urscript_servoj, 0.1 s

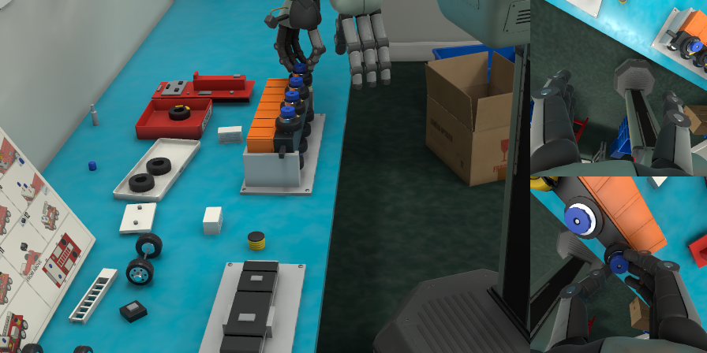R joints 127 38 -125 134 -63 14 -123, 395 -178 158, 0 0 -100, 55 -84 0, 21, tips 0 -18 145, 23 16 146, 0 20 147, -23 15 146. L joints -27 137 50 124 -74 39 -109, 420 242 318, 0 0 -100, 0 -100 0, 126, tips 0 76 145, 23 -74 147, 0 -74 147, -23 -74 147. Torso joints 688. Base. Camera 826 1428 808, -17 -86 -49, -97 24 -7
servoj([2.2236, 0.6557, -2.1877, 2.3305, -1.0955, 0.2385, -2.1502]) # right
rq_move(213) # right
set_thumb([0.000, -0.018, 0.145]) # right
set_index([0.023, 0.016, 0.146]) # right
set_middle([0.000, 0.020, 0.147]) # right
set_ring([-0.023, 0.015, 0.146]) # right
servoj([-0.4772, 2.3874, 0.8788, 2.1648, -1.2858, 0.6861, -1.9038]) # left
rq_move(0) # left
set_thumb([0.000, 0.076, 0.145]) # left
set_index([0.023, -0.074, 0.147]) # left
set_middle([0.000, -0.074, 0.147]) # left
set_ring([-0.023, -0.074, 0.147]) # left
set_torso([0.688])
set_base([0.000, 0.000, 0.0000])

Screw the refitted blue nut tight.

servoj([2.2081, 0.6605, -2.1669, 2.3296, -1.1066, 0.2316, -1.8597]) # right
rq_move(248) # right
set_thumb([0.000, -0.005, 0.139]) # right
set_index([0.023, 0.011, 0.144]) # right
set_middle([0.000, 0.009, 0.144]) # right
set_ring([-0.023, 0.010, 0.145]) # right
set_base([0.000, 0.000, 0.0001])
